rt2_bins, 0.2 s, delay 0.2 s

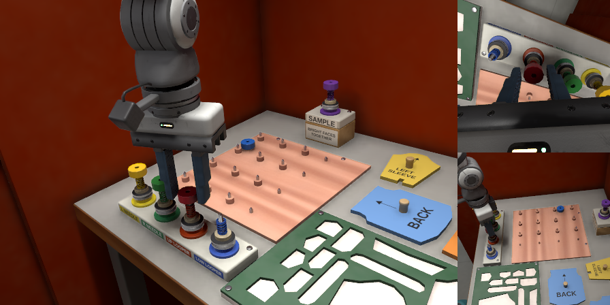R 448 -54 79, 1 0 -100, 13 99 0, 36. Base. Camera 7 -243 368, 86 25 -45, 23 -97 -9

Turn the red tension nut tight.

0 128 128 128 126 128 211 171 128 128 128
